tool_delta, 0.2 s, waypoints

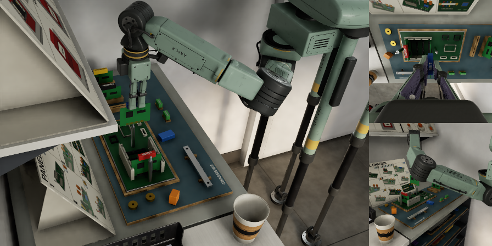R -80 710 928, 0 100 0, -41 -1 91, 11. Base. Camera 932, 5 64 76, 100 -8 0

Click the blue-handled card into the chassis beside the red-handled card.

R499450526501500500489 B500500500
